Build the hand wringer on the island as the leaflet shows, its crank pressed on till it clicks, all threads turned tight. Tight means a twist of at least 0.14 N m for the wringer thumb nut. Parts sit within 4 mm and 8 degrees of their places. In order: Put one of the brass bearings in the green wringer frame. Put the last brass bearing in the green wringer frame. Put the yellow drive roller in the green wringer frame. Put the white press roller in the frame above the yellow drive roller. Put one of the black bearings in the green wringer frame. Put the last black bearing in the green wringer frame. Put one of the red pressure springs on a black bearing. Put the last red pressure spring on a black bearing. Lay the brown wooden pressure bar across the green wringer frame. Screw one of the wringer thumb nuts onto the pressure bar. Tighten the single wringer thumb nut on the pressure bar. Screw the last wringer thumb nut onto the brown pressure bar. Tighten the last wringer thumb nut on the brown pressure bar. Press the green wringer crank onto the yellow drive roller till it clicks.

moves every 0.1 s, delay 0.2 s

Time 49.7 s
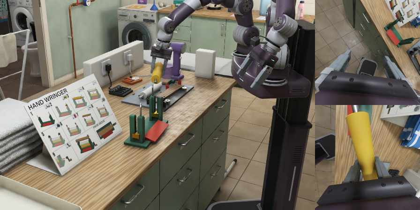C524 R500646677481598500402481508043e567557701 L582619576451587499471484594094e622530631

B524547469
B528553465
B529556463
B530558462
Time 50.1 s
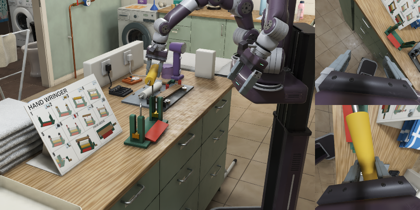C524 R494646669481598502403481516043e562557688 L567619562451587503478484596094e612530614

B529557463
B528554465
B525549467
B522542472
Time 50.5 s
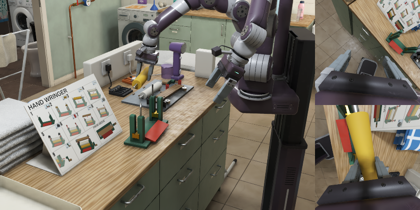C524 R483646659481598504405481526043e553557671 L544619544452587509489484598094e595530592

R503497503499500500500 B517534478
B512524485
B506512492
hold
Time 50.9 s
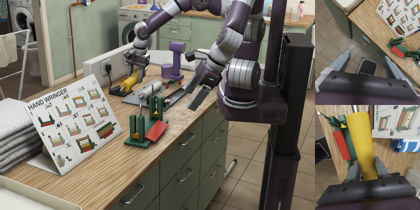C524 R473646652482598506408481534043e545557658 L524619533453587513497484599094e580530577

hold
hold
R500498499
hold
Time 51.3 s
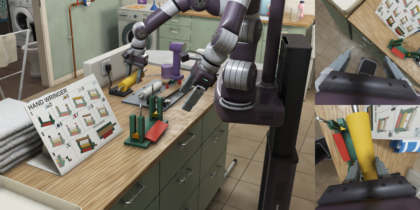C524 R473646652482598506408481536043e544557656 L522619532453587514499484599094e577530574

hold
hold
hold
hold
